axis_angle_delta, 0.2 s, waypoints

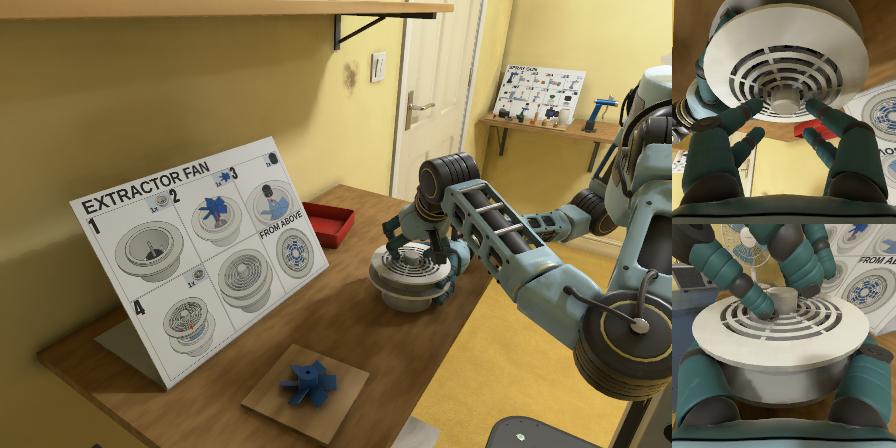R 404 224 44, 38 92 -11, 92 -38 1, 112, tips 19 -69 129, 19 70 129, -19 70 130, -19 -70 129. L 416 228 109, 36 -43 -83, 76 65 0, 43, tips 18 30 131, 19 -30 131, -19 -31 131, -19 30 131. Base. Camera 162 936 520, 45 -77 -45, -85 -52 2

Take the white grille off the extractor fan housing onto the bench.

right position: 0.0 0.0 -0.2; rotation: -0.66 0.25 -0.71 0.2; thumb: -0.1 0.1 0.0; index: 0.0 0.1 0.0; middle: 0.0 0.1 0.0; ring: 0.0 0.0 0.0
left position: 0.0 0.0 0.0; gripper: 3.5; thumb: 0.0 -0.5 0.0; index: 0.0 0.4 0.0; middle: 0.0 0.5 0.0; ring: 0.0 -0.5 0.0
base: 0.0 0.0 0.0
